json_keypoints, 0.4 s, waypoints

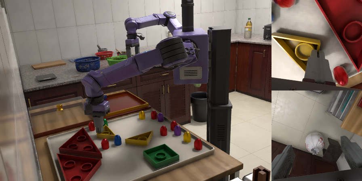R 400 -245 200, 0 0 -100, 36 93 0, 94. L 436 474 34, 0 0 -100, 99 -17 0, 2. Base. Camera 94 1388 502, 18 -93 -31, -98 -16 -8
{"right": {"points": [399.7, -245.5, 320.3, 379.1, -298.3, 200.2, 420.6, -192.1, 200.5]}, "left": {"points": [435.4, 474.5, 154.0, 446.4, 472.4, 34.0, 424.7, 476.1, 34.0]}, "base": [0.0, 0.0, 0.000]}

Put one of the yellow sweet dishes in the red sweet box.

{"right": {"points": [399.7, -245.6, 320.0, 379.1, -298.4, 199.9, 420.5, -192.2, 200.2]}, "left": {"points": [435.2, 466.0, 207.1, 445.7, 464.4, 87.2, 425.6, 467.1, 87.1]}, "base": [-0.1, 0.0, 0.000]}
